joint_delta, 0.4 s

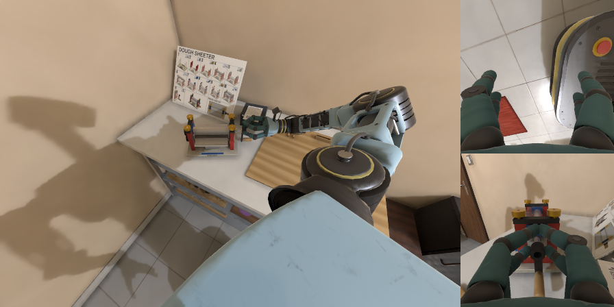R joints 72 94 -120 81 30 73 131, 413 -446 913, 69 73 -1, 73 -69 -1, 0, tips 19 -2 130, 19 7 131, -19 17 130, -19 -16 130. L joints -13 22 -45 43 -163 19 -57, 93 290 374, 0 0 -100, 0 -100 0, 112, tips 19 66 131, 19 -66 131, -19 -66 131, -19 66 131. Torso joints 661. Base. Head -44 52. Camera 105 -54 1355, 44 -43 -78, -70 -72 0

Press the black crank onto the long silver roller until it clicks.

R506510520525473459530500t500517490i500473483m500474487r500526486 B500500500
